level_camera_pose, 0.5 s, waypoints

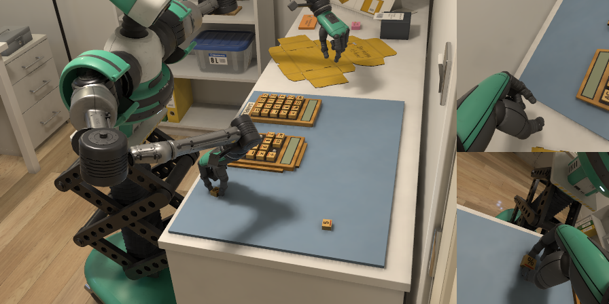R -107 819 1088, 0 100 0, -79 0 61, 9, tips 15 29 125, 15 63 126, 7 43 74, -10 40 66, -22 39 59. L 267 699 1587, -1 100 1, -60 -1 80, 15, tips 15 -26 124, 15 -68 126, 6 -43 74, -10 -41 65, -21 -39 60. Base. Camera 844, -5 55 84, 100 9 0
R473705522500600500421500561009t500500500i500500500m500500500r500500500l500500500 L567675647499600501440499580015t500500500i500500500m500500500r500500500l500500500 B500500500

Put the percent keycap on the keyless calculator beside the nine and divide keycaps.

R473705522500600500421500561000t502516495i502484494m500500497r500500497l501500498
